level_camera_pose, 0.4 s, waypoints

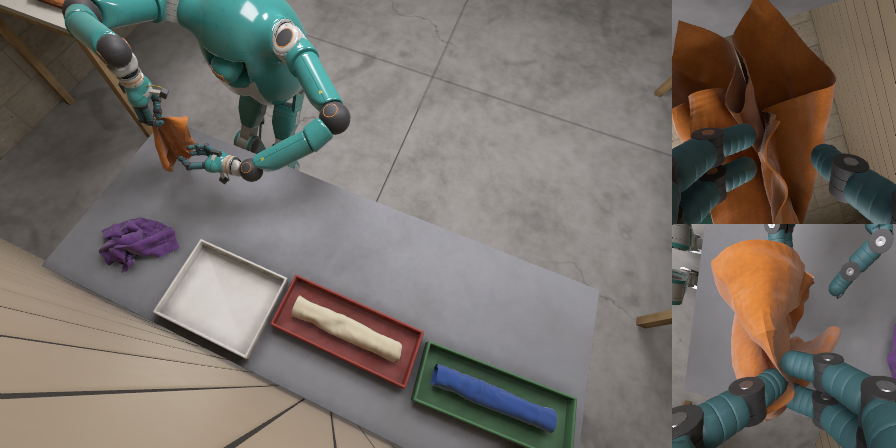R -513 832 718, -1 100 0, -11 0 -99, 0, tips 0 -7 143, 12 7 145, -12 6 145. L -459 951 675, -93 14 33, -35 -35 -87, 34, tips 0 26 145, 12 -25 147, -12 -25 147. Base. Camera 1116, 2 91 42, 100 -2 0
R372708430499600500489500401000t500500500i500500500m500500500 L385738419407514533465465413034t500500500i500500500m500500500 B500500500

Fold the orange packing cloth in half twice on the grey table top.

Rt500510495i500491496m500492497 L385738419407505536464466413027t500496499i500504499m500504499
